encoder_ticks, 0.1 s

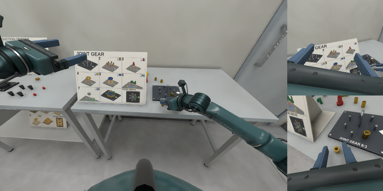R joints 41 44 -50 113 -142 52 25, 545 -119 902, 69 44 -58, 54 -84 0, 38. L joints 27 77 -4 135 -129 40 26, 482 256 1191, 92 -38 -7, -38 -88 -27, 110. Torso joints 358. Base. Camera 115 0 1296, 77 0 -64, 1 -100 0
2510,2552,1481,3336,438,2644,2335,38,2357,2920,1997,3580,579,2499,2343,110,358,0,0,2048

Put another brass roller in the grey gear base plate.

2505,2545,1477,3321,432,2633,2329,38,2359,2919,1996,3580,579,2500,2342,110,358,0,0,2048
